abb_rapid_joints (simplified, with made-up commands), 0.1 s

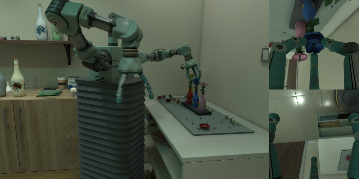R joints -17 125 11 111 -85 84 90, 388 -427 280, 0 0 -100, 0 100 0, 142, tips 0 -82 147, 71 41 147, -71 41 147. L joints 103 85 -91 112 -120 94 94, 456 465 249, 40 -6 -92, -6 99 -9, 35, tips 0 25 146, 22 -13 146, -23 -13 146. Torso joints 333. Base. Camera 766 -1101 451, -46 87 -19, 88 47 1
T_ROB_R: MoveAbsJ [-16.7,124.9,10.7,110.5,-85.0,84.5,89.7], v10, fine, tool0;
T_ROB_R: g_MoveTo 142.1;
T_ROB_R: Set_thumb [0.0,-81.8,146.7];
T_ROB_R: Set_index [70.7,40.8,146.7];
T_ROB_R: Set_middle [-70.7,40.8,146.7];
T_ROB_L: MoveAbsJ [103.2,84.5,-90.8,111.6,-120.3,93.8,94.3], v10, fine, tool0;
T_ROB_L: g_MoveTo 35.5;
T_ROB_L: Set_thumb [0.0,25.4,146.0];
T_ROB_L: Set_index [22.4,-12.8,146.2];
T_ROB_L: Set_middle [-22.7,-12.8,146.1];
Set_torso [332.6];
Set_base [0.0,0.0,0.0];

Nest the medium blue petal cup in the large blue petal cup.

T_ROB_L: MoveAbsJ [103.1,84.5,-90.9,111.6,-120.3,93.8,94.3], v10, fine, tool0;
T_ROB_L: g_MoveTo 20.2;
T_ROB_L: Set_thumb [0.0,24.4,146.1];
T_ROB_L: Set_index [21.4,-12.8,146.2];
T_ROB_L: Set_middle [-21.7,-11.8,146.1];
